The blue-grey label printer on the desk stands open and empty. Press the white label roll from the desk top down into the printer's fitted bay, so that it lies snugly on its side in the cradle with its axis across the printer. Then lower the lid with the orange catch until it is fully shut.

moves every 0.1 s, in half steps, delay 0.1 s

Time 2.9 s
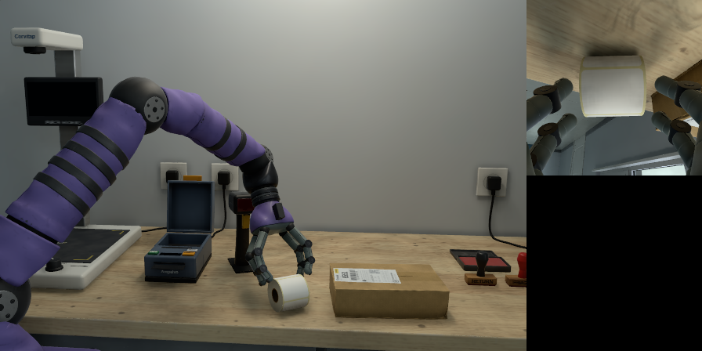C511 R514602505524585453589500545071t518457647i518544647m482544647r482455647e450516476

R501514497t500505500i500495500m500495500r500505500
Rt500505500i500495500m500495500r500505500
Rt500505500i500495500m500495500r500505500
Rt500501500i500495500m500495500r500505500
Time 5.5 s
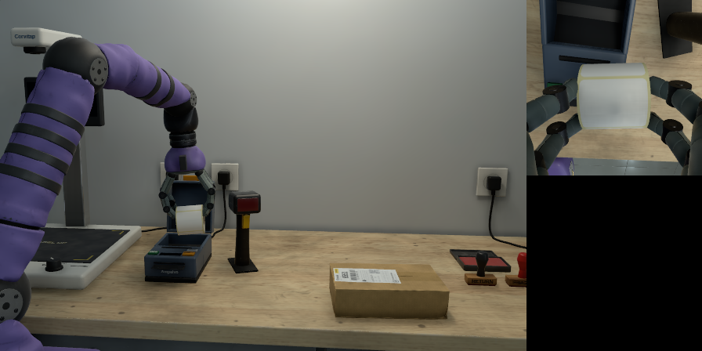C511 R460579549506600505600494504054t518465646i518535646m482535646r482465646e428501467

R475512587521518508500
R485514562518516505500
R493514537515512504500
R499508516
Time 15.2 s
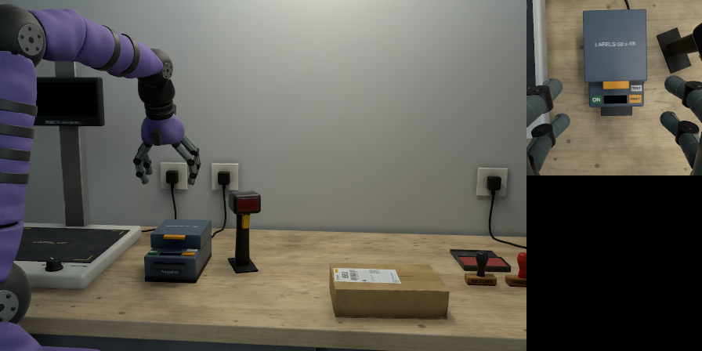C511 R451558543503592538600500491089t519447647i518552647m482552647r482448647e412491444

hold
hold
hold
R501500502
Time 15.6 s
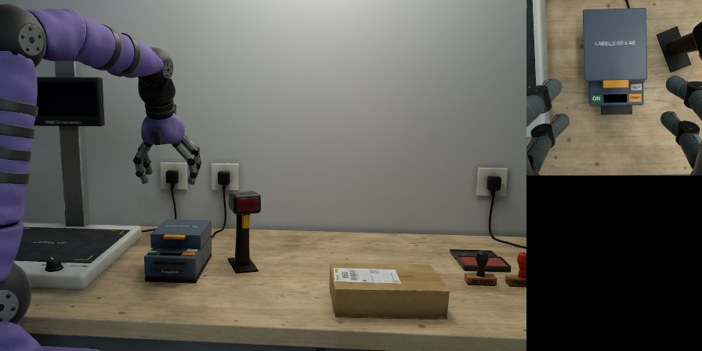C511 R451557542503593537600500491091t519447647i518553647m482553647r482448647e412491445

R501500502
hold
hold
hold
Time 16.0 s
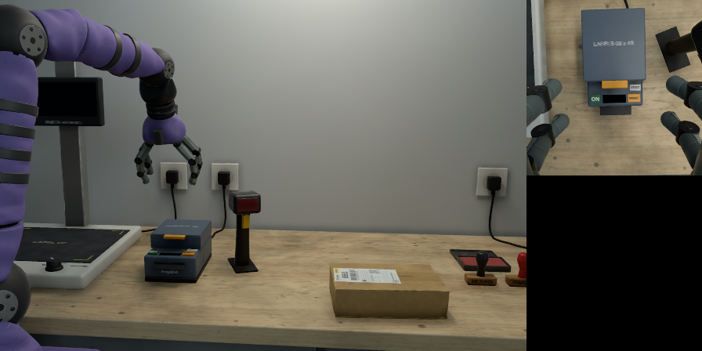C511 R451557542503593537600500491091t519447647i518553647m482553647r482448647e412491445

R498500501
hold
hold
hold
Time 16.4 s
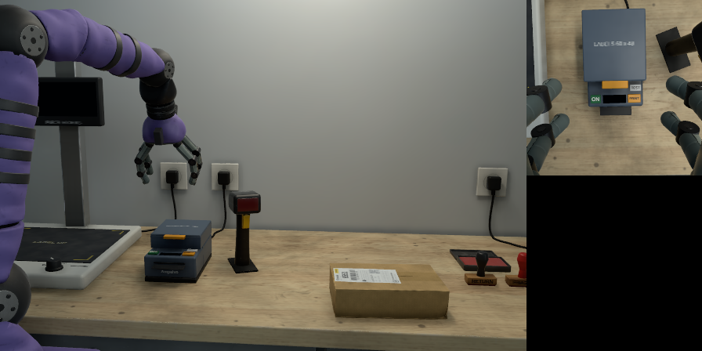C511 R451558543503593537600500491091t519447647i518553647m482553647r482448647e413491445

hold
hold
hold
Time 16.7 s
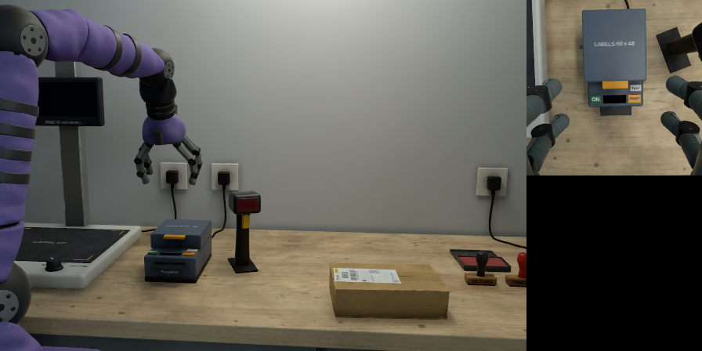C511 R451558543503593537600500491091t519447647i518553647m482553647r482448647e413491445

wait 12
R501500497
R505500497
done
